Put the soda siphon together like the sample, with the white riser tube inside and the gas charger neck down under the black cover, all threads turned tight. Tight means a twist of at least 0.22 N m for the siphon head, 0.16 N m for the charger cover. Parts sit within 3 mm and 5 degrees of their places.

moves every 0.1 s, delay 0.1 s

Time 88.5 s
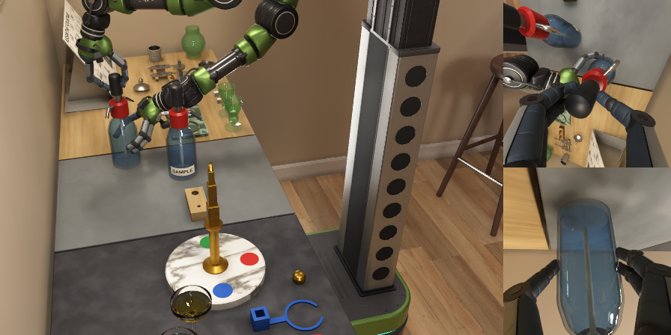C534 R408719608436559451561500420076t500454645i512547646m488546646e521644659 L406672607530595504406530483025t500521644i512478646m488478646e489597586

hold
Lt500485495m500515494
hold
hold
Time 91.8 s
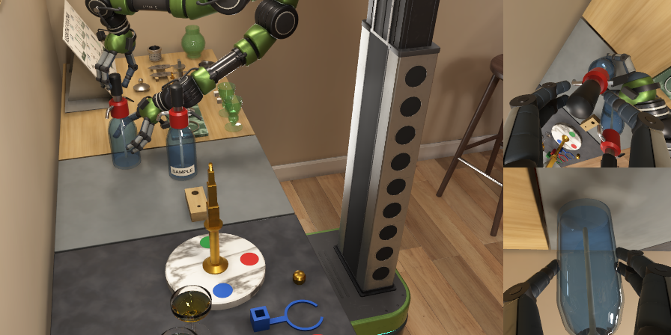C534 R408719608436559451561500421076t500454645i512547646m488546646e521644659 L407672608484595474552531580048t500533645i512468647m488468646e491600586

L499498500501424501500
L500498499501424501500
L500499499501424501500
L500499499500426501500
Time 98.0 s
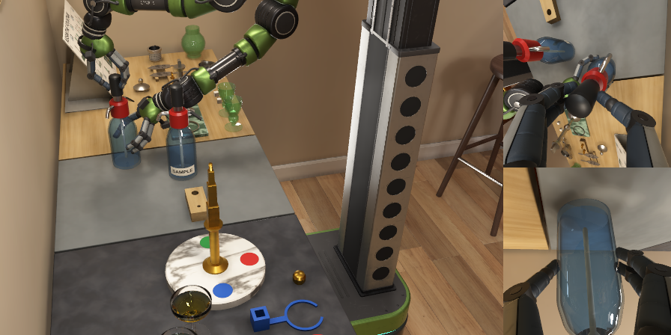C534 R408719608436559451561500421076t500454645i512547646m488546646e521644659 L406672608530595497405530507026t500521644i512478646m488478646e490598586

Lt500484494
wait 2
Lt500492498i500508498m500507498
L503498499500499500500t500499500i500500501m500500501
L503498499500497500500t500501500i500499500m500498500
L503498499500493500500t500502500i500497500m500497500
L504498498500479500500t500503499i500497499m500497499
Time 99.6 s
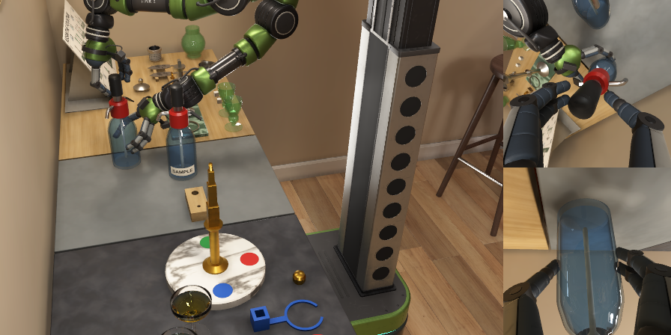C534 R408719608436559451561500421076t500454645i512547646m488546646e521644659 L407672607515595526451530418049t500534645i512467647m488468647e491600585

L506499499499424500500
L506498500500424500500
L506498500500424500500
L505498500500424500500
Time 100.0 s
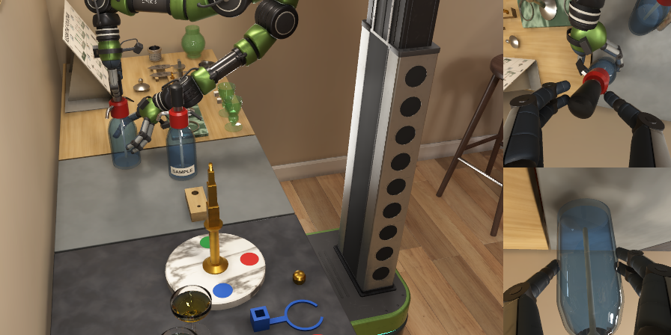C534 R408719608436559451561500421076t500454645i512547646m488546646e521644659 L407672607491595529527530409049t500534645i512467647m488468647e491601586

L505498500500424500500
L505499501500424499500
L504499502500424499500
L503499502500424499500
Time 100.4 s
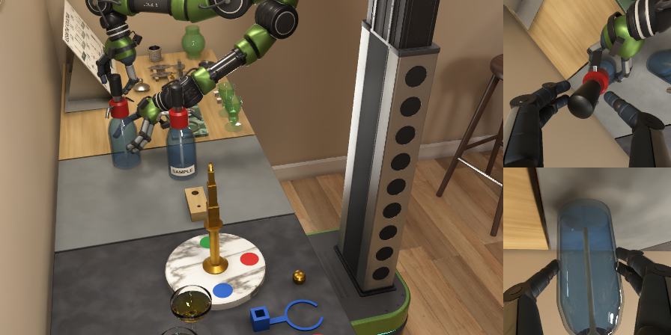C534 R408719608436559451561500421076t500454645i512547646m488546646e521644659 L408672608472595513585531458049t500534645i512467647m488468647e492602586

L503498502500424500500
L503498502500424500500
L502498502500423500500
L501499502501423500500
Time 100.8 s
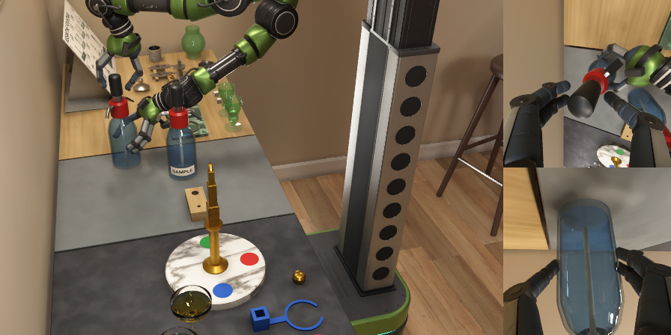C534 R408719608436559451561500421076t500454645i512547646m488546646e521644659 L407672608471595488589531534049t500534645i512467647m488468647e491601586

L501499501501423500500
L501499501501424500500
L500498500501424500500
L499498500501424501500
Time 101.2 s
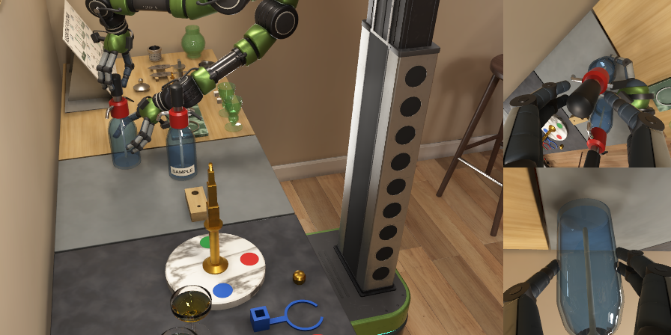C534 R408719608436559451561500421076t500454645i512547646m488546646e521644659 L407672608489595471534531589049t500534645i512467647m488468647e490600586

L499498499501424501500
L499499499500424501500
L500499498501426501500
L500499499501436501500
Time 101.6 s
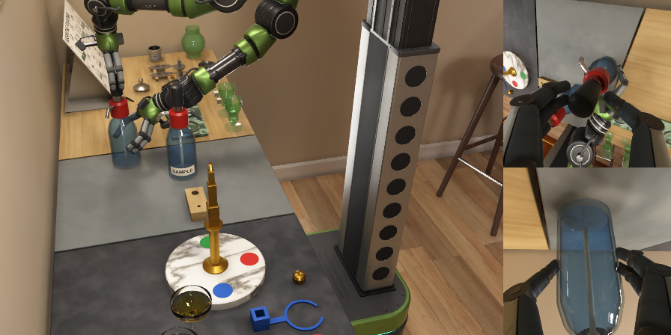C534 R408719608436559451561500421076t500454645i512547646m488546646e521644659 L407672608514595472458531585049t500534645i512467647m488468647e490598586

L501499499501449501500
L501498499500467501500
hold
hold
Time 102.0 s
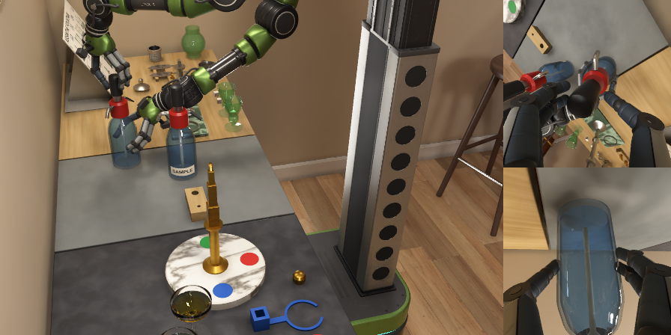C534 R408719608436559451561500421076t500454645i512547646m488546646e521644659 L406672608527595486416530545049t500534645i512467647m488468647e489598586

hold
hold
hold
Lt500496500i500504500m500504500
Lt500488500i500512500m500512500
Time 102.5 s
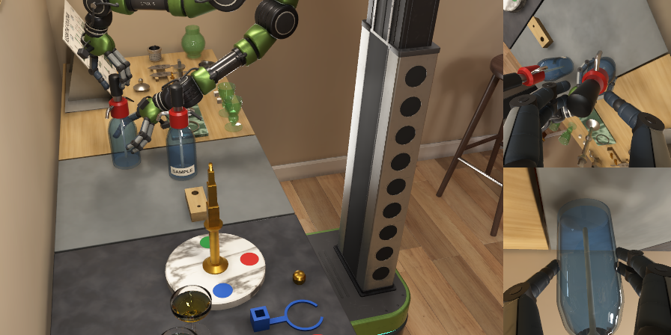C534 R408719608436559451561500421076t500454645i512547646m488546646e521644659 L406672608527595487413530540049t500534645i512467647m488468647e490598586

Lt500488500i500512500m500512500
Lt500497499i500503499m500503499
Lt500489496i500509497m500508497
Lt500481492i500514495m500514495
L503498500500502500500t500475490i500519494m500519494
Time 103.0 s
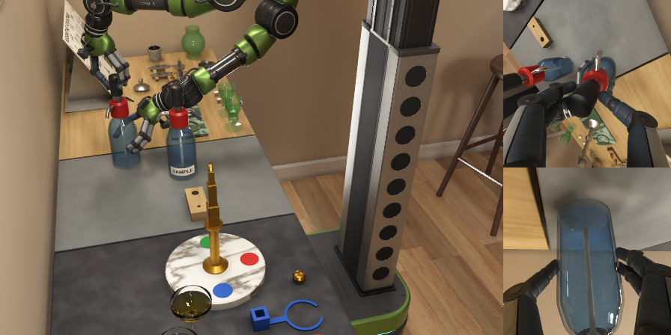C534 R408719608436559451561500421076t500454645i512547646m488546646e521644659 L406672608527595487413530540030t500524645i512477646m488477646e490598586

L504498500500514500500t500476490i500519493m500519494
L504498501500529500500i500520493m500520493
L505498501500548500500
L505498501500562500500i500519493m500519493
